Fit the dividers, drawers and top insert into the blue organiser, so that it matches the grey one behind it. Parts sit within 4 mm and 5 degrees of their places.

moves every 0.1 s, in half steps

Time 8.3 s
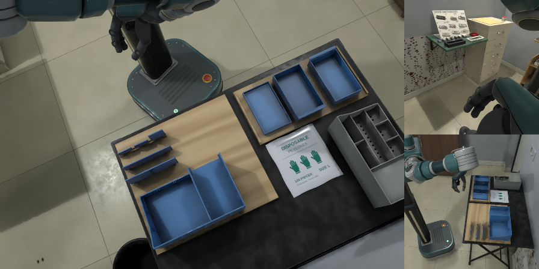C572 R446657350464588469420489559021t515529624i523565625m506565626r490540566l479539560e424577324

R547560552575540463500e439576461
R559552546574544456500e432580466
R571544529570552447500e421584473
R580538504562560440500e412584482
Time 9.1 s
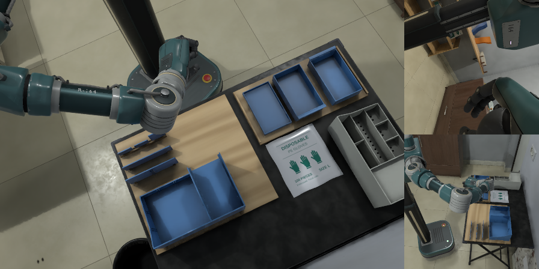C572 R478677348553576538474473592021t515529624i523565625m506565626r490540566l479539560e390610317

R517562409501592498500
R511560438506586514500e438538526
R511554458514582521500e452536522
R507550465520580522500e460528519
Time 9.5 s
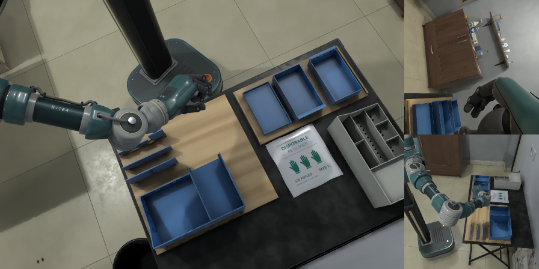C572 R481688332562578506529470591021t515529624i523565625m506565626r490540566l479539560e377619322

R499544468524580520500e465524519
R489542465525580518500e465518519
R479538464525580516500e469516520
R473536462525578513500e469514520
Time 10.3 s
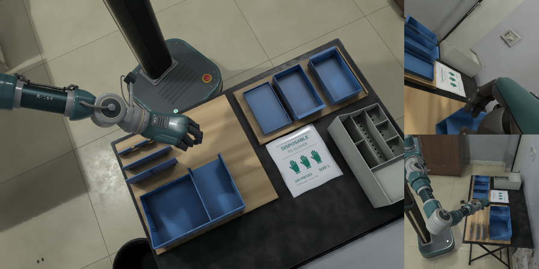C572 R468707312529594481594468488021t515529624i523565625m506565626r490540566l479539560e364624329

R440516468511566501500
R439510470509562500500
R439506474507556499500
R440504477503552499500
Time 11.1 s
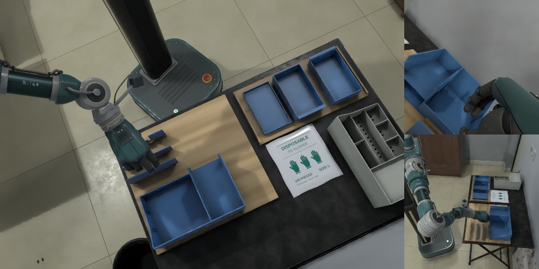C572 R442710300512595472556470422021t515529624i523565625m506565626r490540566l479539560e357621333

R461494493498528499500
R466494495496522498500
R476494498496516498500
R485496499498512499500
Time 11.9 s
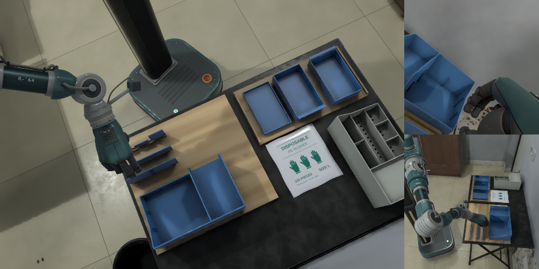C572 R433708298507594468538468413021t515529624i523565625m506565626r490540566l479539560e356619335

hold
R502514501
R502532501
R501550503
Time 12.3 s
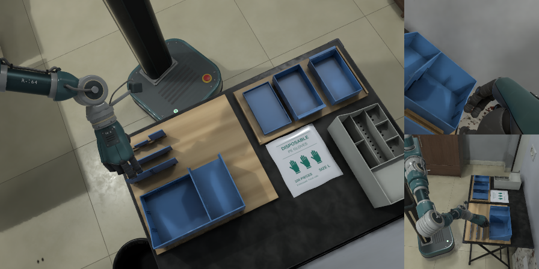C572 R433712297507594468539468414021t515529624i523565625m506565626r490540566l479539560e357621334

R501558503498500499500
R501550503
R501534503
R501516503
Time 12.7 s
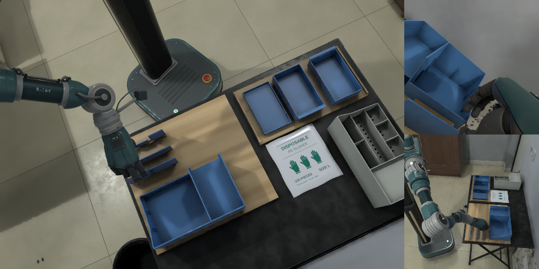C572 R434723297507594467538467414021t515529624i523565625m506565626r490540566l479539560e361628331

R501504503
hold
hold
R499504502506500501500
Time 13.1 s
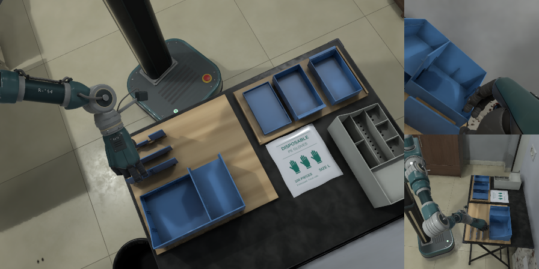C572 R434723297507594468539468414021t515529624i523565625m506565626r490540566l479539560e362628331

R500512500512498502500
R502518496519498503500
R502524496521498502500
R501530498521498502500
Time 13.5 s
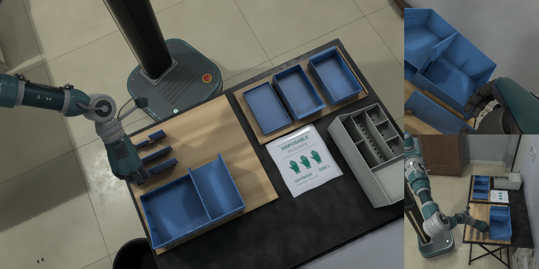C572 R434728297506598480540479411021t515529624i523565625m506565626r490540566l479539560e362628331

R501534498519498503500t500502500i500498500m500497500
R500534500t500505500i500496500m500495500
R499528502i500496500m500495500
R500516504500500500500t500504500i500495500m500494500
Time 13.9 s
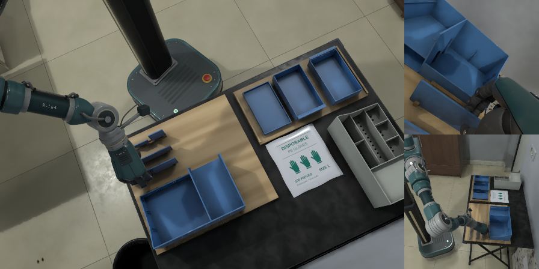C572 R434736297505599488541487410012t515533624i523561625m506560626r490540566l479539560e364631330

R499504502t500504500i500495500m500494500
Rt500504500i500495500m500494500
Rt500504500i500495500m500494500
Rt500504500i500495500
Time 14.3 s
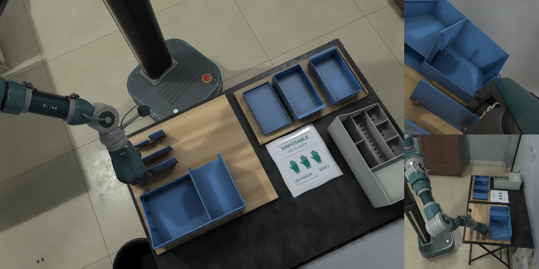C572 R434736297505599488541487410003t515537624i524556625m506553626r490540566l479539560e365631330

Rt500501500i500495500m500499499
Rt500507498i499498499m500496498r500500499l500501499
Rt501514494i499496497m500493495r500500497l500500497
Rt502520492i498493496m499490495l501500497
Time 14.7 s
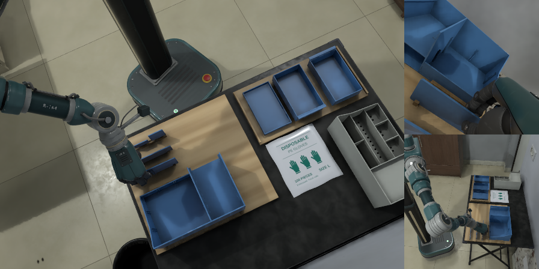C572 R433736297505599488541487410000t515539624i523553625m507552625r490540564l479539558e364631330

Rr500500497l501500497
R501496503i498492497m499490495r500500497l501501497
R501484503
R501468503r500500497l500500498
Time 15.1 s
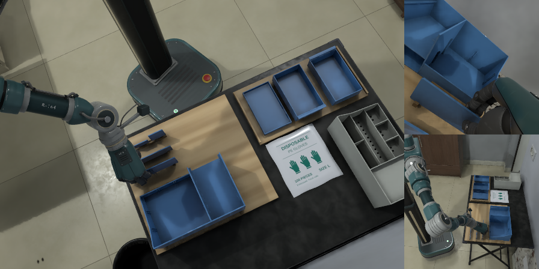C572 R434735297505599488541487410000t515540624i523553625m507552625r490540561l479540555e364631330

R502456501496500498500r500500497l500500498
R505448498493500496500
R510434494488500496500r500501497l500501498
R516424488483500493500
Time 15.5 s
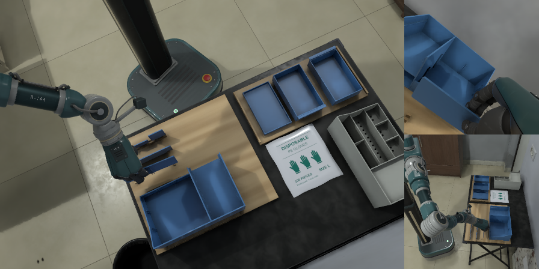C572 R435721295507598482541480411000t516539624i523553625m507552625r490541558l479540552e360625332

R524434468476500489500
R533454443471502487500r500501499l500501499
R538482425469502486500
R538504421469500486500e538538480
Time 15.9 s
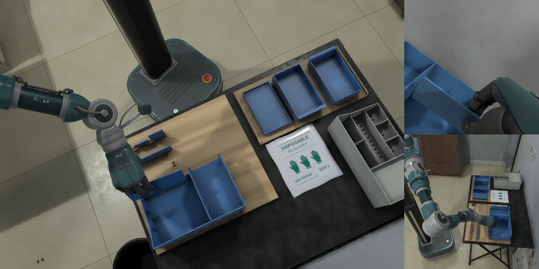C572 R443713281516591462537458417000t516539624i523553625m507552625r490542557l478541551e362626331

R534512428473500488500r499501499
R530508439476500489500
R520508459483500493500
R514504474488500496500
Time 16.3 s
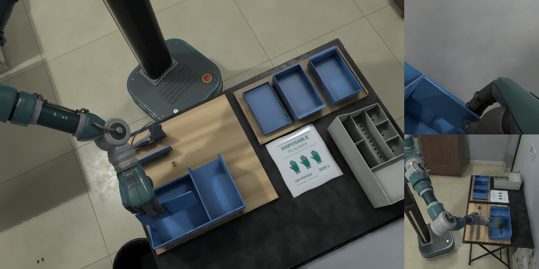C572 R449715268522583449534444424000t516539624i523553625m507552625r490542556l478542551e369634328

R507500488
hold
R499498502498500499500
hold
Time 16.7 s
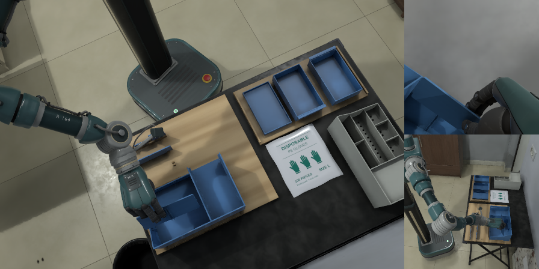C572 R449716267522582447534443425000t516539624i523553625m507552625r490542556l478542551e371635327

hold
R507506504499496502500
R513514505500494504500
R513518505500494504500
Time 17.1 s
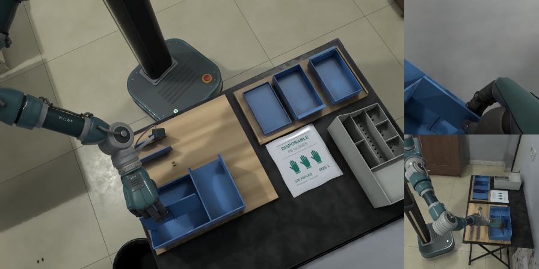C572 R451718267522582448537443426000t516539624i523553625m507552625r490542556l478542551e372636327

R509518505499496502500
R504518505
R500514504
R501506503
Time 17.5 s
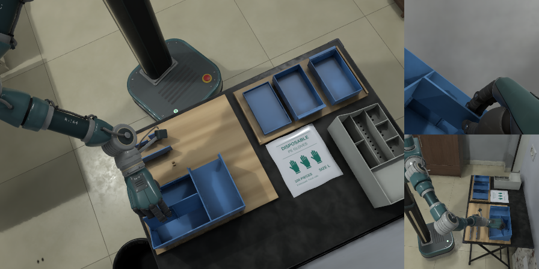C572 R451722267523582448538443427000t516539624i523553625m507552625r490542556l478542551e374639327

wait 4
R498498504
R498500504
R498502504
R501504503501500503500
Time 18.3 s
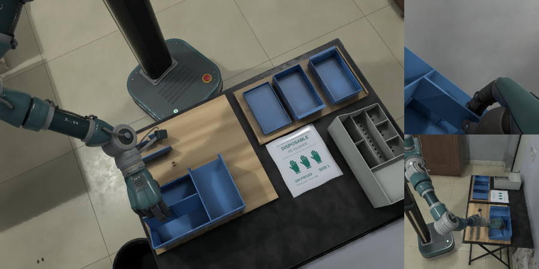C572 R451722267523582448538443427000t516539624i523553625m507552625r490542556l478542551e374640327

R500502500512500507500
R501498498524500511500
R503494495529500513500
R504494493533500515500i499493498m498489495r500501500
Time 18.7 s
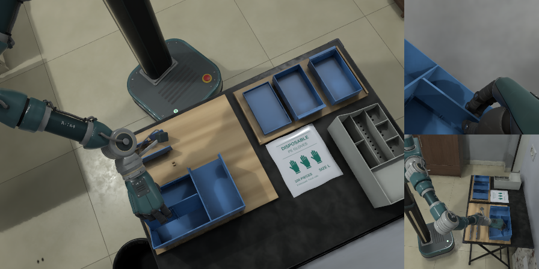C572 R452723267517590460542457420000t516539624i523553625m507552625r490542556l478542551e374636326

R504494488534500516500e515472485
R505496487533500515500e520472484
R505498487526500512500i498494497m501491495e525480484
R506498489519500508500e520488488
